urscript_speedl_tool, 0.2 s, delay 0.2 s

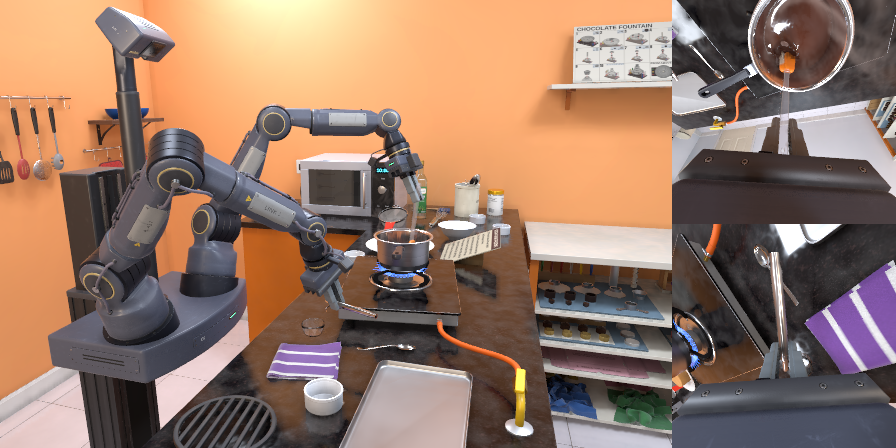R -5 456 1090, 27 91 32, -59 42 -69, 12. L 220 255 1339, 35 89 -29, 63 0 78, 11. Base. Camera 1430, 0 24 97, 100 1 0

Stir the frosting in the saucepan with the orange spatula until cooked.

speedl(in_tool([-0.002, -0.001, 0.000, 0.00, 0.00, 0.00]), a=5) # right
rq_move(255) # right
speedl(in_tool([0.136, 0.086, -0.075, 0.00, 0.00, 0.00]), a=5) # left
rq_move(255) # left
set_base([0.000, 0.000, 0.00])
